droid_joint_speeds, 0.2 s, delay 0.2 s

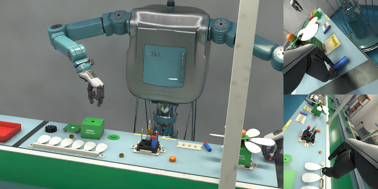R joints 56 71 -64 119 86 -51 -21, 406 -238 203, 0 0 -100, 47 88 0, 16, tips 15 25 124, 15 68 126, 6 44 74. L joints 52 73 -97 58 151 -61 -131, 307 514 19, 0 0 -100, -14 99 0, 6, tips 15 -32 124, 15 -62 125, 6 -44 72. Torso joints 348. Base. Camera 2046 339 810, -93 -21 -31, -24 97 5

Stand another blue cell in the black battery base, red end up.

[0.00, 0.00, 0.00, 0.00, 0.00, 0.00, 0.00, 0.84, 0.000, 0.000, 0.000, 0.000, 0.000, 0.000, 0.000, 0.000, 0.000, 0.05, 0.21, 0.02, 0.30, -0.09, 0.05, 0.10, 0.97, 0.000, 0.000, 0.000, 0.000, 0.000, 0.000, 0.000, 0.000, 0.000, 0.000, 0.000, 0.000, 0.00]
